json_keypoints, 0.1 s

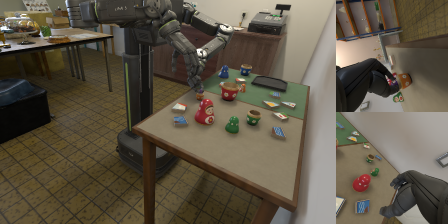R 503 -431 1003, 0 0 -100, 99 10 0, 55, tips 12 6 105, 17 73 105, 3 73 105, -11 73 102, -23 74 92. L 460 -199 843, 78 -32 -54, 36 93 -2, 4, tips 12 -28 105, 13 -52 105, 5 -37 58, -8 -34 52, -18 -33 47. Base. Camera 808 -953 1205, -49 71 -51, 81 59 5
{"right": {"points": [503.0, -430.8, 1122.7, 465.4, -435.1, 1002.8, 540.0, -427.4, 1002.6], "thumb": [12.3, 5.6, 104.5], "index": [17.5, 72.8, 105.2], "middle": [3.1, 73.4, 104.9], "ring": [-10.6, 73.1, 102.1], "little": [-23.0, 74.1, 91.8]}, "left": {"points": [366.4, -161.0, 907.6, 464.6, -187.9, 843.0, 456.0, -209.9, 843.5], "thumb": [12.3, -27.9, 104.5], "index": [12.9, -51.7, 105.3], "middle": [5.2, -36.5, 58.3], "ring": [-8.1, -34.0, 51.8], "little": [-17.9, -33.4, 46.8]}, "base": [0.0, 0.0, 0.000]}

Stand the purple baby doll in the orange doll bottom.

{"right": {"points": [503.3, -430.8, 1122.7, 466.6, -434.9, 1002.9, 539.2, -427.4, 1002.6], "thumb": [12.3, 7.6, 104.5], "index": [17.5, 70.8, 105.2], "middle": [3.1, 73.0, 104.8], "ring": [-10.6, 72.1, 102.1], "little": [-23.0, 73.1, 91.8]}, "left": {"points": [367.5, -161.0, 910.9, 465.9, -186.9, 846.1, 456.7, -210.7, 846.6], "thumb": [12.3, -25.9, 104.5], "index": [12.9, -53.7, 105.3], "middle": [5.1, -36.4, 58.9], "ring": [-8.2, -33.9, 51.7], "little": [-17.5, -33.5, 47.2]}}
